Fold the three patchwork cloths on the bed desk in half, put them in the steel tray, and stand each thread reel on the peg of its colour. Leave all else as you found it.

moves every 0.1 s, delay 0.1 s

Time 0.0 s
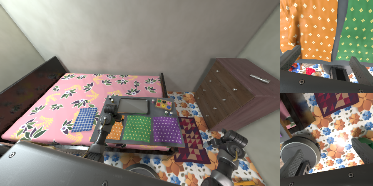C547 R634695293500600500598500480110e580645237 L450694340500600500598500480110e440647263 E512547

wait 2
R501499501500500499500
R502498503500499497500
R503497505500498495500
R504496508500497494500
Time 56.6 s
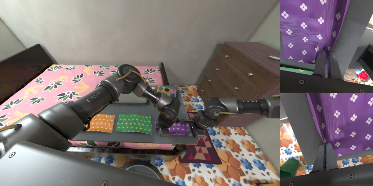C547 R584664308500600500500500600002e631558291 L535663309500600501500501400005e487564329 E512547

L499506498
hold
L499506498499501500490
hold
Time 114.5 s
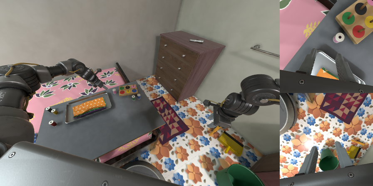C547 R601629312505599512539487591040e644538273 L423642398526591533578501437043e379559322 E512547

B500500480
L498500500 B500500490
R498499500 L498500500
hold
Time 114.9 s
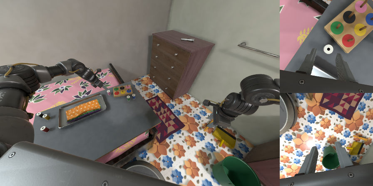C547 R601629312505599511539487591040e644538273 L422642398526591533578501437043e379559322 E512547

hold
R501500500
hold
hold
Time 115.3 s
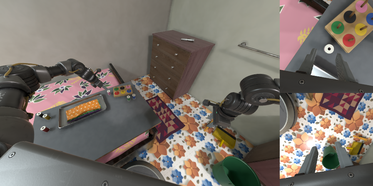C547 R601629312505599511539487591040e644538273 L422642398526591533578500437043e379559322 E512547

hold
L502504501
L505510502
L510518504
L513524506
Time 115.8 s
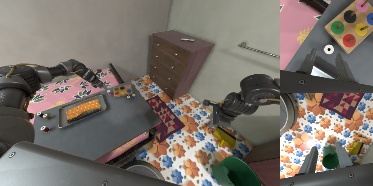C547 R601629312505599511539487591040e644538273 L424645398526591533578500437043e382561323 E512547

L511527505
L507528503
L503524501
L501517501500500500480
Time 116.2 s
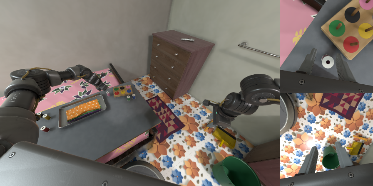C547 R601629312505599511539487591040e644538273 L428656400526591533578500437043e387568326 E512547

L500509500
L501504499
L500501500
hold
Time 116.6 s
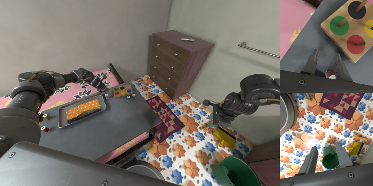C547 R601629312505599511539487591040e644538273 L428660400526591533578500437023e387570326 E512547

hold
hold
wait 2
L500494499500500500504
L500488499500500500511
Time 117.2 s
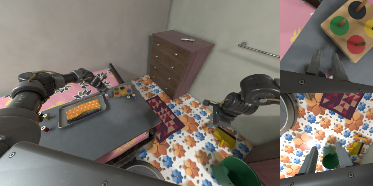C547 R601629312505599511539487591040e644538273 L428660400526591533578500437023e387569326 E512547

L499482495
L498480489500500500519
L495483480e479487487
L493490473500501499500e475490482
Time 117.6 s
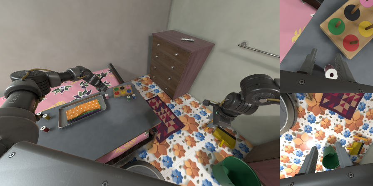C547 R601629312505599511539487591040e644538273 L427652397526591533578501437044e381565323 E512547

L493495473e478494483
L495497480
L498499489
hold
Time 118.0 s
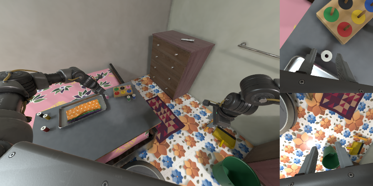C547 R601629312505599511539487591040e644538273 L425651387527590533577500436044e375563317 E512547

hold
L500500500
hold
hold
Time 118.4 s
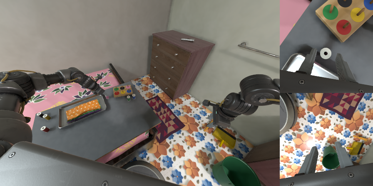C547 R601629312505599511539487591040e644538273 L425651387527591533577500436044e374563317 E512547

L502505501
L503510503
L503516504
L503519503
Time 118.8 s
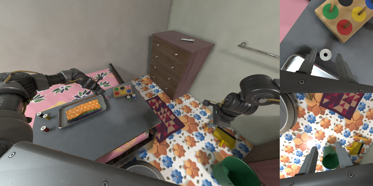C547 R601629312505599511539487591040e644538273 L426654388527591533577500436044e376565318 E512547

L502518501
L501512501
L500506500
hold
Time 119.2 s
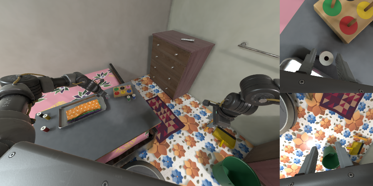C547 R601629312505599511539487591040e644538273 L426660389527591533577500436044e378569319 E512547

hold
L500500500500500500480
hold
hold
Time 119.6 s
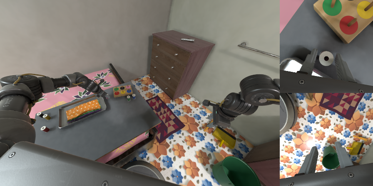C547 R601629312505599511539487591040e644538273 L426660389527591533577500436027e378569319 E512547

hold
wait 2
L500493500
L500483500
L501470501
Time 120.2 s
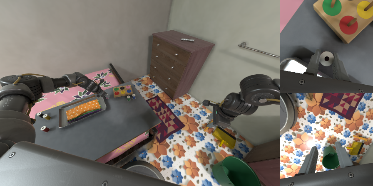C547 R601629312505599511539487591040e644538273 L426658388527591533577500436026e377567319 E512547

L504461502
L513462508500498500500e504480506
L523468516500496500500
L534481524500495501500
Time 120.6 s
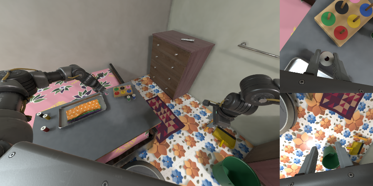C547 R601628312505599512539487591040e644538273 L431642392526590534579500439026e379560321 E512547

L542491529500494501500
L546498531500493500500
L548499532500492500500
L546500531500492500500
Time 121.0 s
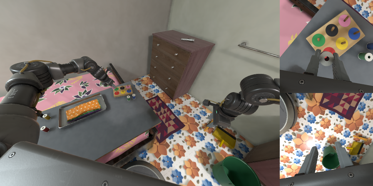C547 R601629312505599511539487591040e644538273 L447640403523591536584500445026e398560333 E512547

L546500531500493500500
L542503529500494500500e559501516
L537507525501494500500
L525507517501496500500
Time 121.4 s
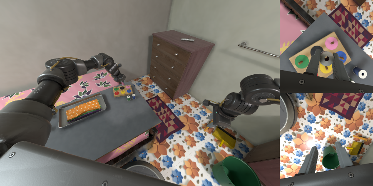C547 R601629312505599511539487591040e644538273 L465641416520591537589500454026e422562341 E512547

L513507508500497500500
L504504504
hold
hold
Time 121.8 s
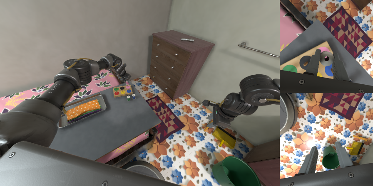C547 R601629312505599511539487591040e644538273 L471643420518591538590500457026e429563342 E512547

hold
L499501500
L499504501
L499509502
L499513501
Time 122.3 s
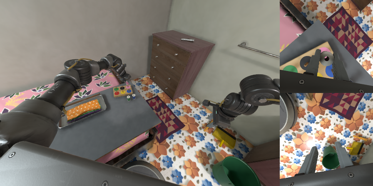C547 R601629312505599511539487591040e644538273 L470644420518591538590500457026e430565342 E512547

L499518501
L499520500
L500518500
L500513500501500500514
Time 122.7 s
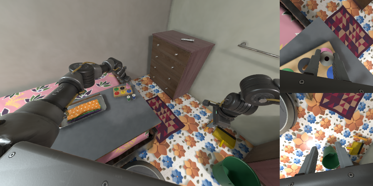C547 R601629312505599511539487591040e644538273 L470652420518591538590500457026e432570341 E512547

L500507500
L500502500
hold
hold
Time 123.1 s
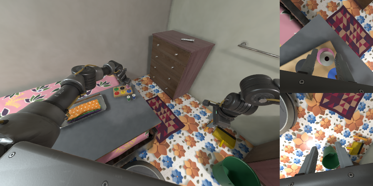C547 R601629312505599511539487591040e644538273 L470655420518590539590500457040e433571341 E512547

hold
E508500
E532500
E565500
E596500
